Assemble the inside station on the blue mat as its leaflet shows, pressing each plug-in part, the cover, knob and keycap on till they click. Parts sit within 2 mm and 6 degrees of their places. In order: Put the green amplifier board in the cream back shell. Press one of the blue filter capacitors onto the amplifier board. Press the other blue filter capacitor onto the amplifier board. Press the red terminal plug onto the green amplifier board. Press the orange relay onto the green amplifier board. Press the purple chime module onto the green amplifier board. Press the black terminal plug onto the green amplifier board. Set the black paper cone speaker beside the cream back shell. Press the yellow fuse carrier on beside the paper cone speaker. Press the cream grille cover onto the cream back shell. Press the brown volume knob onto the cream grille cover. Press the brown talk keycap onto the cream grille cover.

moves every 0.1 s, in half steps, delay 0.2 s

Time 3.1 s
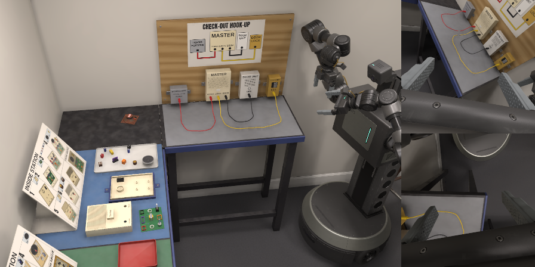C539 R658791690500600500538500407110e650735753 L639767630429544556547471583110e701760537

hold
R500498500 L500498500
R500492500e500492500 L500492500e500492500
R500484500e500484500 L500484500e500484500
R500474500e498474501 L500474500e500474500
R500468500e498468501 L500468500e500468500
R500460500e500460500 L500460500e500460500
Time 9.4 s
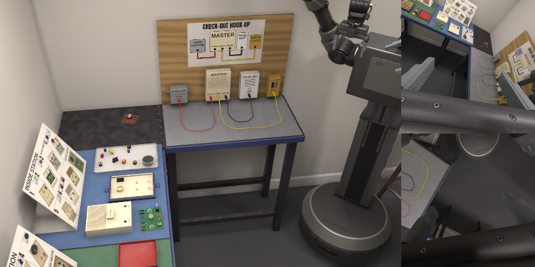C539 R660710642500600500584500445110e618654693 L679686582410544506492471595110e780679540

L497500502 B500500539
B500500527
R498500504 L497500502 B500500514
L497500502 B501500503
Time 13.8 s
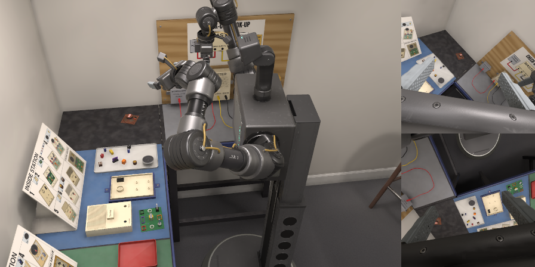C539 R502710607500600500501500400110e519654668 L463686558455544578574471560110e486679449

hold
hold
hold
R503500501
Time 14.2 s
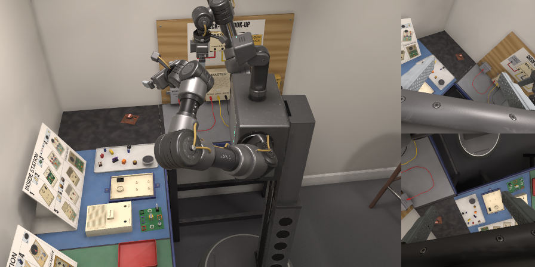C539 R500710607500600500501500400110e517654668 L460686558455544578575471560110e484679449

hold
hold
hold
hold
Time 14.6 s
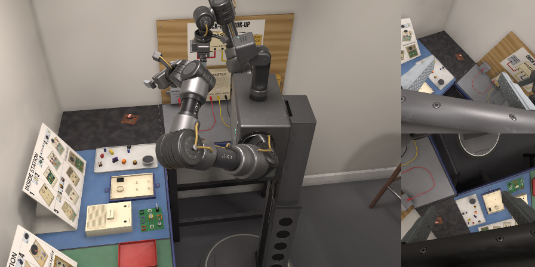C539 R501710607500600500501500400110e517654669 L461686559455544578575471560110e483679449

hold
R469528502496516500500e493512516 L496546489495494496500 B500500500
R434556507491532501500e483522526 L489592478488486491500
R413572510490540499500e465534531 L481618472486482488500
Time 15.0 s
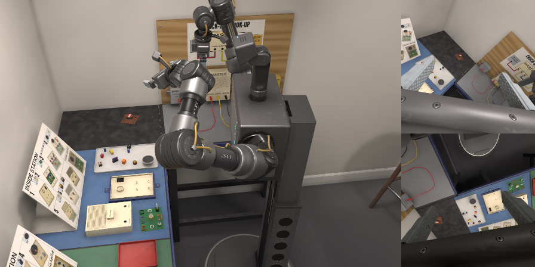C539 R501710607500600500500500400110e517654669 L461686559455544578575471560110e483679449

R408574511487540498500e447542527 L479618473486482488500
R409574508488540500500e438548525 L482620471486482488500
R414572508488540500500e441550522 L486618469484482489500
R418568507489540502500e447550520 L490614468485482490500e492502510
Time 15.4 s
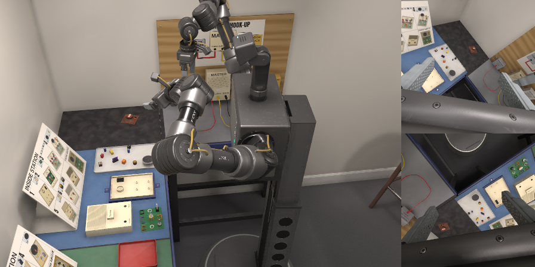C539 R481726609500600492470492405110e507662675 L457712552450556566563472572110e480684448

R421566508488542503500e450550521 L490616468484482489500e489500516
R428562508489542502500e457546519 L490614471484482489500e487498522
R432558508488540500500e464544517 L488614472484482489500e482502527
R444546508488534500500 L488600477488486491500e495486526
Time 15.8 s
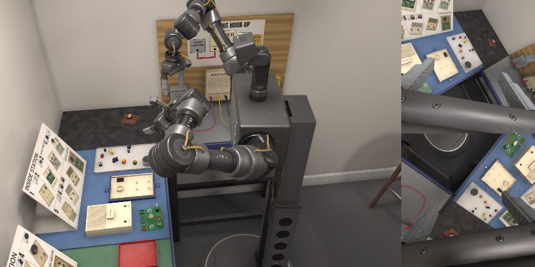C539 R468737610497599486448486416110e499669677 L455732547447565555553475581110e478685450

R458534504491528501500 L493580481490488492500e519448531
R469528502494526501500 L496570481490488492500e537420543
R467530503494530501500 L496578477489486493500e525428562
R459536506489536502500 L491598470488484491500e490474569
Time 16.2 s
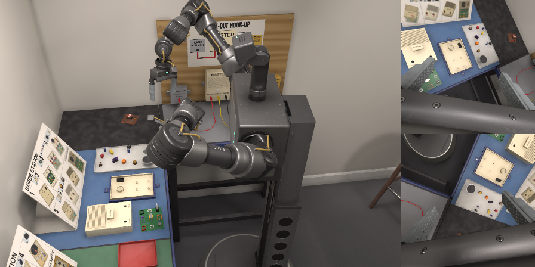C539 R456747611493598480429481433110e492678680 L452754542447573543542479588110e479677458

R452540506488538500500 L486612469484482489500e453520566
R450540507488540500500 L483618468486482488500e439548562
R454536504488540500500 L484616470486482488500e436566557
R463534504488540500500 L489616467484482489500e436580553
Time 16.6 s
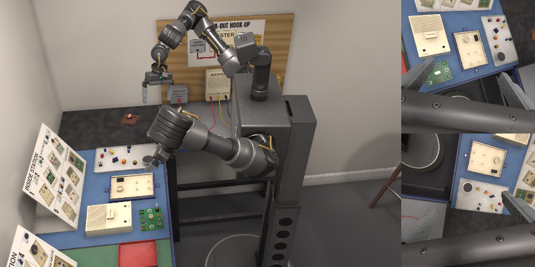C539 R448755613488596476414477455110e489685683 L450775536448580529530485594110e473678471

R467532503491540501500e484538512 L495614468484482489500e441584549
R468530505491540501500 L493614469485482490500e449584547
R466528506488540500500 L490612471485482490500e454590537
R466528506488540500500 L489612469485482490500e459608520
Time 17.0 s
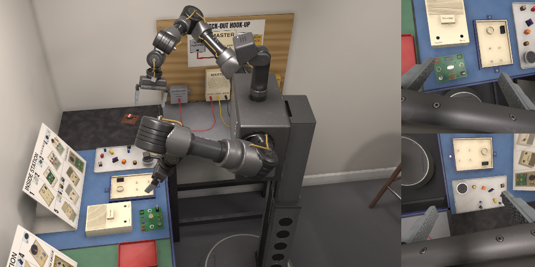C539 R441760613481595473406475479110e487690685 L449795531451586516518492598110e464691479

R468528505488540500500 L493582476490488492500
R472526503488540500500 L499540487495494496500
R474524504489540502500
R477524504489540502500
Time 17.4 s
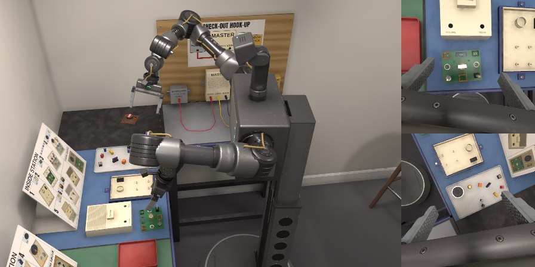C539 R434767615474592472403475508110e484696686 L446815526456589504508500600110e456710483

R476524507488540500500
R475522506490540499500
R475522506490540499500
R477522504490538499500
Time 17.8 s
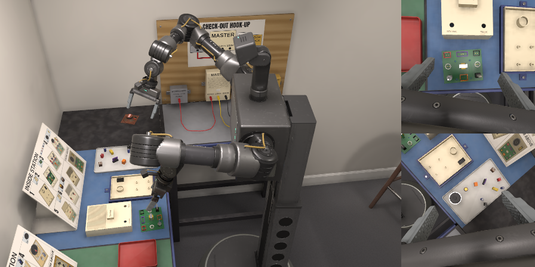C539 R428772616465590474411477540110e482701687 L447815526455589503508500600110e456711483

R478522506488540500500
R478522506489540502500e489510493
R476524507489540502500e487508489
R476524507490538499500
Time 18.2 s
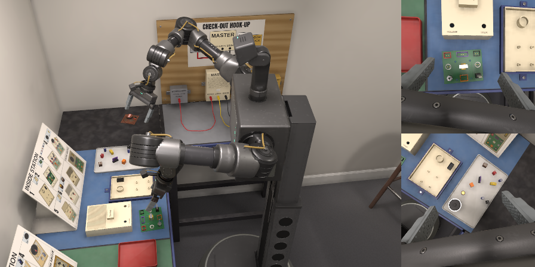C539 R424776617459588478426482565110e480704686 L447815526455589504508500600110e456710483

R478522506490540499500
R478522506488540500500
R478522506488538500500
R476522507488540500500
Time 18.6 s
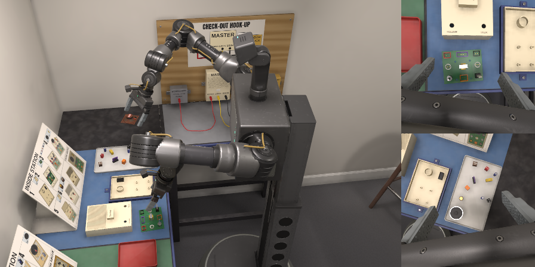C539 R419781619454587483447488584110e477707684 L447815526455589504508500600110e455710483

R477522509490540499500
R479524508490540499500
R478524506490540499500
R480522505491540501500 L500500500
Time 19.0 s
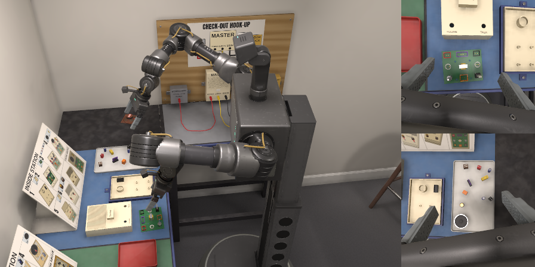C539 R415785620451586489469494595110e474709681 L447815526455589504508500600110e455710483

R484516505493528500500
hold
R499500503498502501500
R503498501
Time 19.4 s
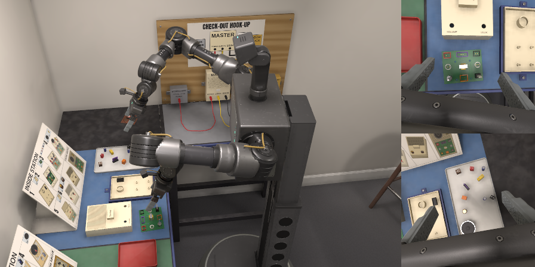C539 R411789621450586495491500600110e470712677 L447815526455589504508500600110e455710484

hold
L504504500500496500460
L514520501499484503460
L527536502499472503460
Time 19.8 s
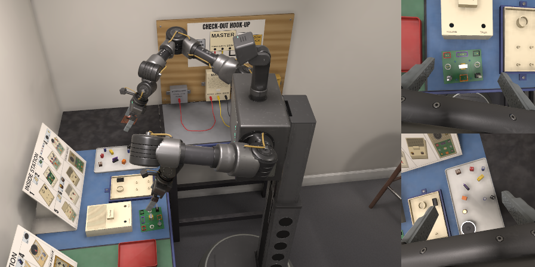C539 R411789621449586495491500600110e470712678 L447815526455589503507500600110e455711484

L532544506500466504500
L524552504499468505460
L502568499500478504460
L484570493499486503500
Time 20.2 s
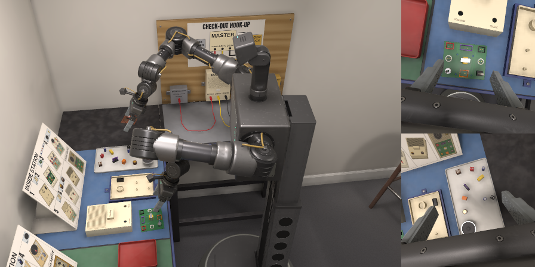C539 R411789621449586495491500600110e470712678 L452823526453588494486500599066e454718501

L483546491
L492516495
L500500500
hold
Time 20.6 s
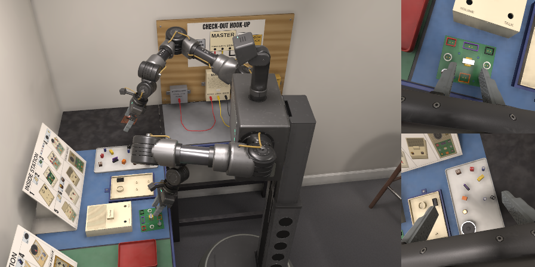C539 R411789621449586495491500600110e470712678 L450833525453588490480500598040e453727503

hold
hold
L488520496
L476540496
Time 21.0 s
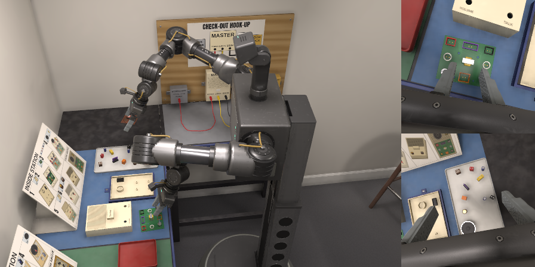C539 R411789621449586495491500600110e470712678 L450833526453588490480500598040e453728502

L476546496e498554462
Re500492496 L481536495e500548461
L488524496e499536468
L492514498e500522481
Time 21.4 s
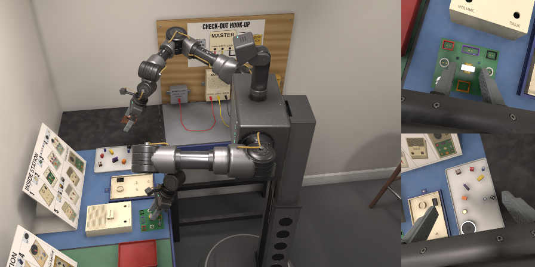C539 R411789621449586495491500600110e470711678 L446841525453588490480500598040e452736496

Le501514490
L498500501500500500500
hold
L500500500500500500460
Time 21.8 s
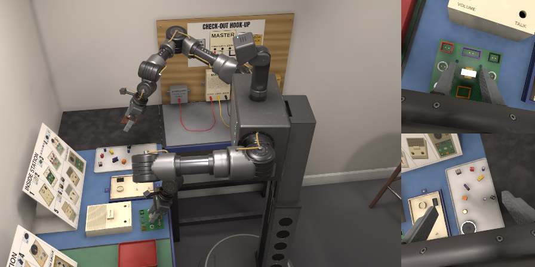C539 R411789621449586495491500600110e470711677 L445843524453588490480500598040e452739494

hold
hold
hold
L500494500
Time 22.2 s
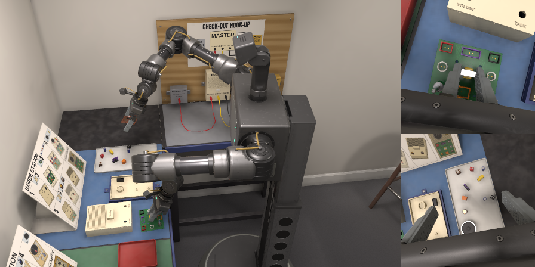C539 R411789621449586495491500600110e470711677 L444843524453588490480500598023e452739494

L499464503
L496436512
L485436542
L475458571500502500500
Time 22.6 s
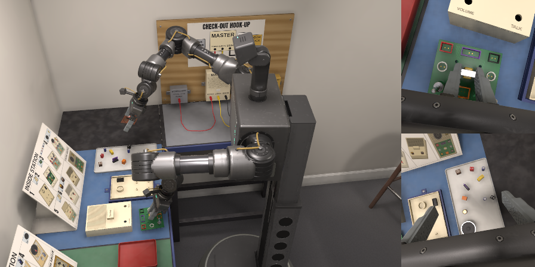C539 R411789621449586495491500600110e470711677 L444836525453588491480500598023e452734494

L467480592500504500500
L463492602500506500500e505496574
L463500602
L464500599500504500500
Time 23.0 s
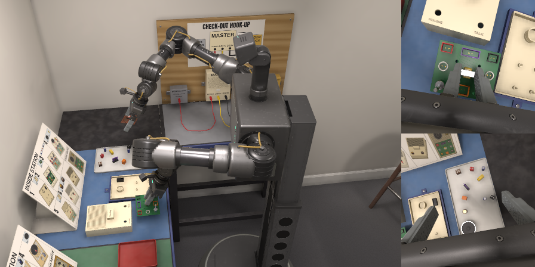C539 R411789621449586495491500600110e470711677 L438831542453588491483500598003e453730506

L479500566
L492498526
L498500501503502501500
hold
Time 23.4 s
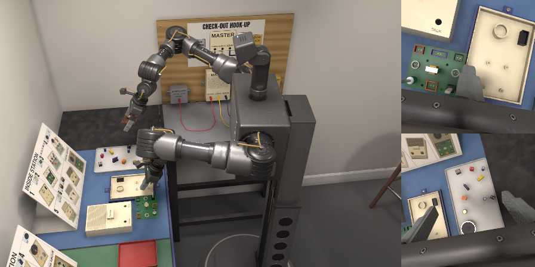C539 R411789622449586495491500600110e470711677 L433831556453588492484501599000e455731516

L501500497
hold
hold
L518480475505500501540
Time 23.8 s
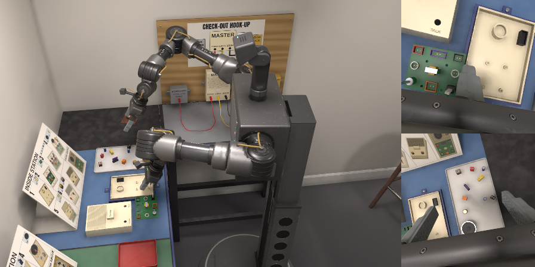C539 R411789621449586495491500600110e470711677 L433831555453588493485500599000e454731515

L532466448510500501500
L538476435511500503500
L537502441510500501500
L533522450510500501500
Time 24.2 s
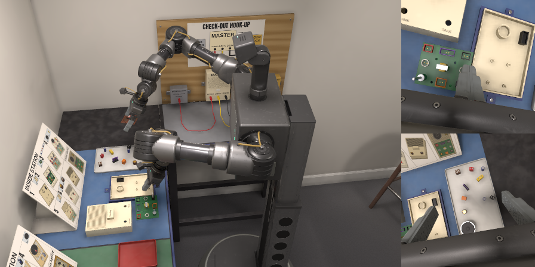C539 R411789622449586495491501600110e470711677 L437827549452588497485495599006e453728509

L526530458507498500500
L516522476
hold
L502500499
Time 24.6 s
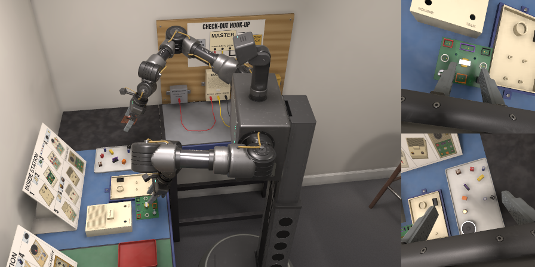C539 R411789621449586495491500600110e470711677 L444831539451587502484489598040e452732497

hold
hold
L487520501501500502500
L475540501
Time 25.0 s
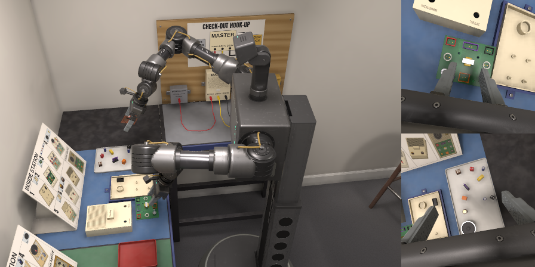C539 R411789621449586495491500600110e470711677 L444831539451587502484490598040e452732497

L474546499
L478536499e502526492
L488524500e501514497
L494514501
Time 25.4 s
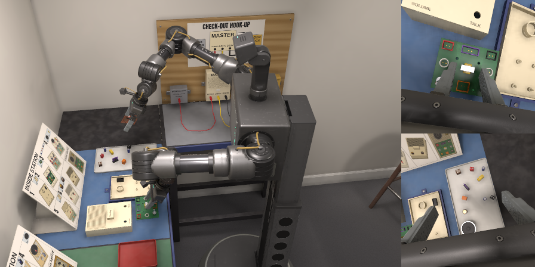C539 R411789621449586495491500600110e470711677 L440838539451587502484489598040e452738495

L498506501
hold
hold
L500500500500500500460
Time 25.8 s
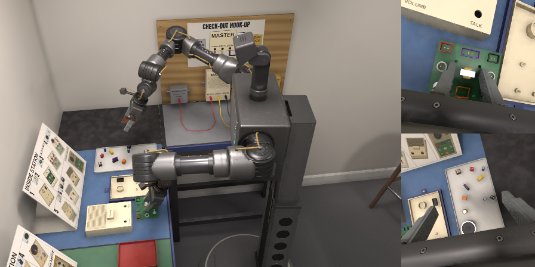C539 R411789621449586495491500600110e470711677 L438841539451587502484489598040e452740495

hold
hold
hold
hold
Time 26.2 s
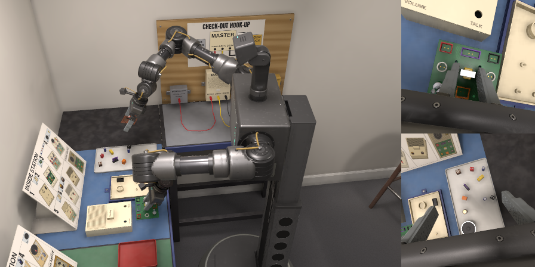C539 R411789621449586495491500600110e470711677 L438841539451587502484489598024e452740495

hold
L500496500
L502476499
L499456503
L491448524497502499500
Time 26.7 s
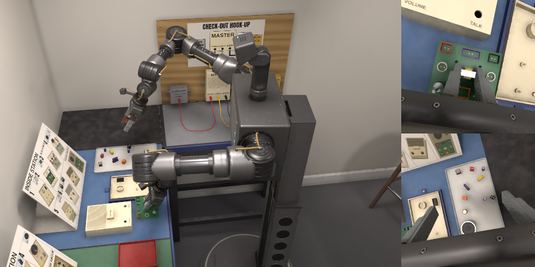C539 R411789621449586495491500600110e470711677 L438841539451587502484489598023e452740495

L483456550495502499500
L474472577493502500500
L471490592492502498500
L468498598490502499500e515502603
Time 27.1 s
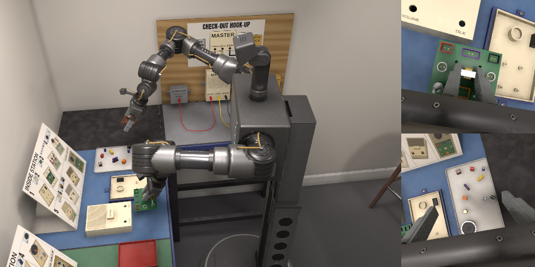C539 R411789621449586495491500600110e470711677 L435831548451587500486492599023e453732503

L469502596490502499500e521504604
L473510584493502500500e521524581
L479520566496502500500e518548552
L487518536
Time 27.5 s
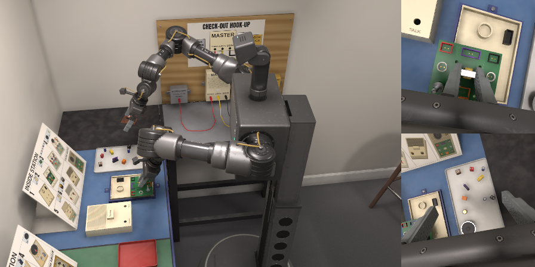C539 R411789621449586495491500600110e470711677 L429832567453588495487499599023e456734522

hold
L499500498
hold
L502498499
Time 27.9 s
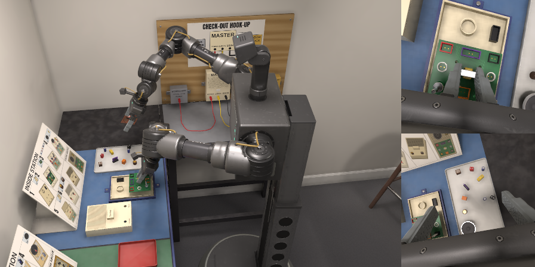C539 R411789621449586495491500600110e470711677 L427834572452588494487500599023e458739526

hold
L500500500
L499510498
L499520498498498501500
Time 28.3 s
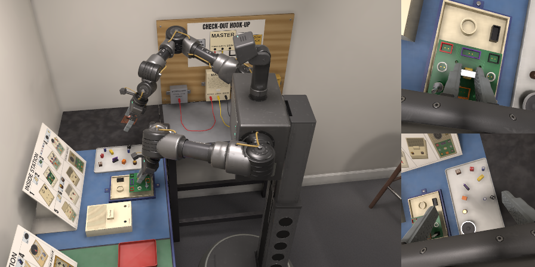C539 R411789621449586495491500600110e470711677 L427834572452588494487500599023e458739526

L500520500
L501516502
L501512502
L502512499
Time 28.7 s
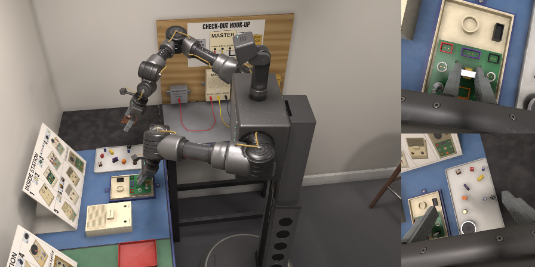C539 R411789621449586495491500600110e470711677 L427838572452587493486500599023e458742527

hold
hold
L500504500500500500500
hold
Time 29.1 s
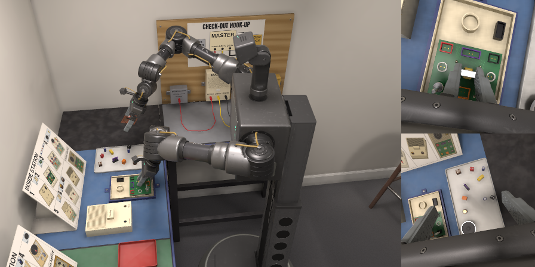C539 R411789621449586495491500600110e470711677 L427839572452587494486500599023e458743527

hold
L500510500
L500516500e500522493
L500520500e501526495
L500524500e501532490
Le502524496
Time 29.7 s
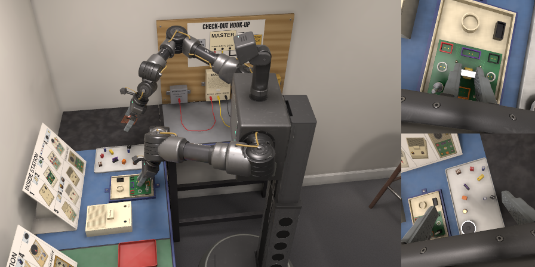C539 R412789621449586495491500600110e470711677 L427839572451587493486500599023e458744526

hold
L500514500
L500504500
L500498500
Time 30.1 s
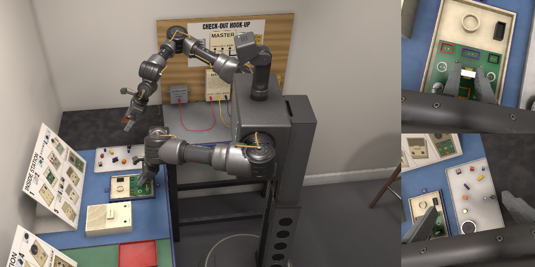C539 R412789621449586495491500600110e470711677 L427839572451587493486500599023e458746525

L500494500
L501492502
hold
hold
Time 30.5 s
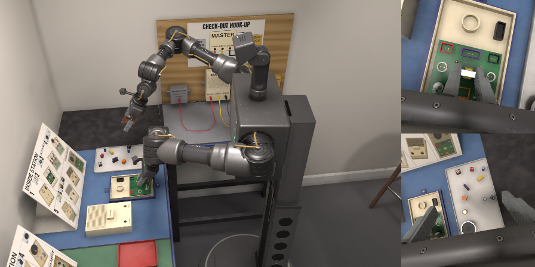C539 R411789621449586495491500600110e470711677 L427839572452587493486500599023e458746525

hold
L500502500
L500506500502500499513
hold
L501502502500500500500
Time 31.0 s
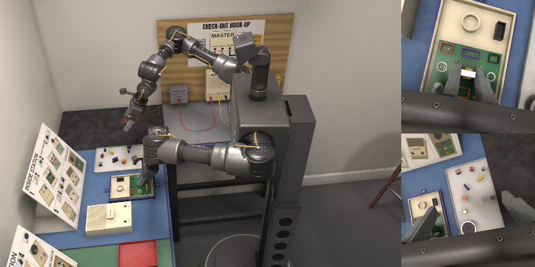C539 R411789621449586495491500600110e470711677 L427839572452587494487500599023e458746525

hold
R501504502500498500460 L502494499
R499520510500484500460 L501454497
R499538522500470500460 L500414493
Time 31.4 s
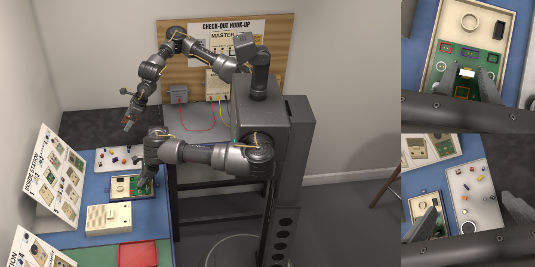C539 R411789621449586495491500600110e470711677 L427839572452587494487500599036e458746525

R500550531500462500460 L498420462e482424462
R501554532500460500460 L499454424e479434438
R500554528500458500461 L498476396e478452417
R500552523500460500500 L499480389e483466403
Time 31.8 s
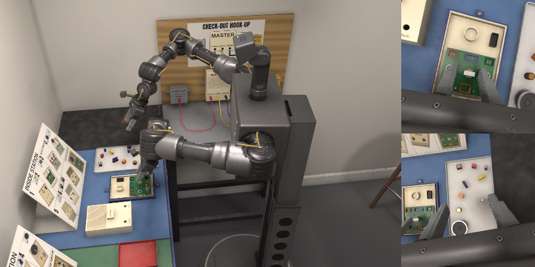C539 R411799627452586484468500595053e476719687 L427825565452587494487500599036e455733518

R501550525500460500500 L500480391e489470400
R501552529500460500500 L501480392
R501552532498460501500 L499480398499500498500
R502554531498460501500 L500480400
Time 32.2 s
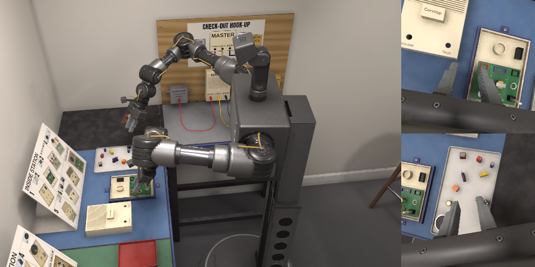C539 R411809632459586471443500582029e481727693 L427821543452587494487499599036e452727498

R501556529500458500500 L498480396
R499558522500460500500 L498480396
R490574503500470500500 L500480395
R484586489500480500500e463542462 L500480395501500497500
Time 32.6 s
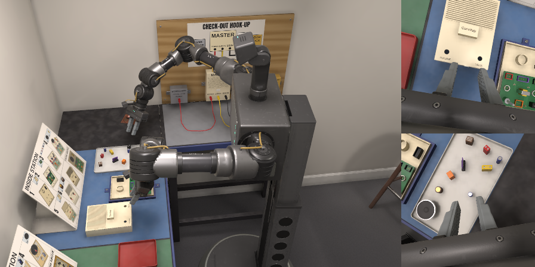C539 R411820638469586460422500562029e481733694 L427817523452588494487500599036e454723476

R486560485500490500500e474526469 L498480396
R496524493501496502500e491512489 L498480396
L500480395
R503496501 L503480405
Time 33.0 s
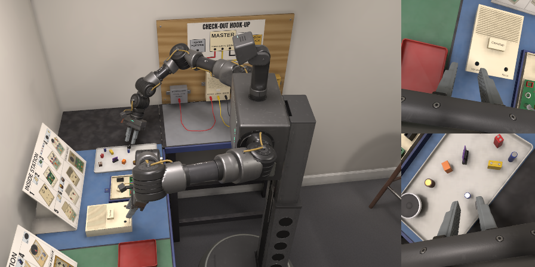C539 R409833636473586457416501554029e476739689 L426813501453588494487500599036e462720454

L502486438
L499494475
hold
hold
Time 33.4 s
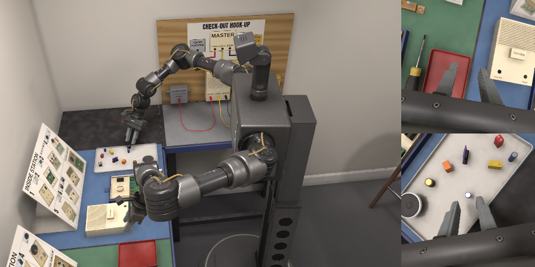C539 R409832636472586458416500555029e477739689 L427810488453588494487499599036e471719440

hold
hold
hold
R501498497 L501500497
